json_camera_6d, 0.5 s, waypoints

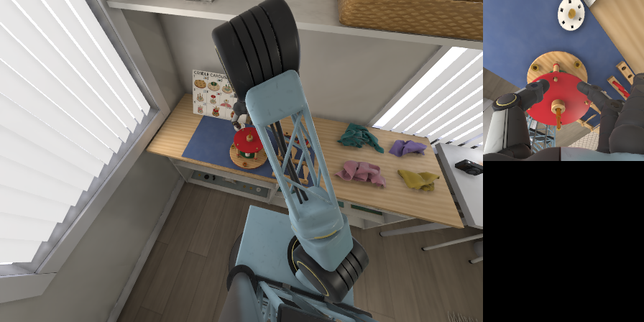R 22 -216 936, 6 49 87, 91 -38 15, 52, tips 0 -39 176, 30 123 158, 0 36 178, -30 114 166. Base. Camera 899, 0 -51 -86
{"arm": {"position": [0.022, -0.216, 0.936], "rotation": [-0.407, -0.786, 0.466, 0.912, -0.382, 0.151], "gripper": 0.052, "thumb": [0.000, -0.039, 0.176], "index": [0.030, 0.123, 0.158], "middle": [0.000, 0.036, 0.178], "ring": [-0.030, 0.114, 0.166]}, "base": [0.000, 0.000, 0.000]}

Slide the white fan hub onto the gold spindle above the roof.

{"arm": {"position": [-0.011, -0.290, 1.076], "rotation": [-0.262, -0.830, 0.492, 0.963, -0.260, 0.075], "gripper": 0.052, "thumb": [0.000, -0.039, 0.176], "index": [0.030, 0.124, 0.157], "middle": [0.000, 0.036, 0.178], "ring": [-0.030, 0.125, 0.156]}, "base": [0.000, 0.000, 0.000]}
